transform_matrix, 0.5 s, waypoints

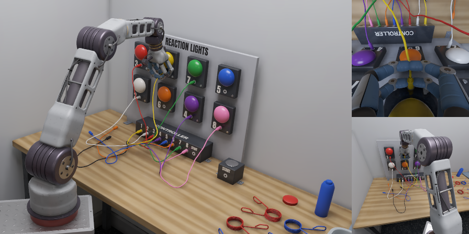R 837 -461 322, 20 -25 -95, 79 61 0, 0, tips 19 -5 128, 18 4 129, -18 11 131, -18 -11 130. Base. Camera -925 -73 893, 89 -24 -39, -23 -97 8
matrix: -0.582 0.789 0.197 0.837 0.747 0.614 -0.254 -0.461 -0.321 -0.001 -0.947 0.322; gripper: 0.000; thumb: 0.019 -0.005 0.128; index: 0.018 0.004 0.129; middle: -0.018 0.011 0.131; ring: -0.018 -0.011 0.130
base: 0.000 0.000 0.000

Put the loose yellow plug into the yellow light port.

matrix: -0.581 0.789 0.200 0.834 0.745 0.615 -0.258 -0.459 -0.326 -0.001 -0.945 0.324; thumb: 0.019 0.014 0.113; index: 0.018 -0.025 0.104; middle: -0.018 -0.020 0.104; ring: -0.018 0.018 0.105
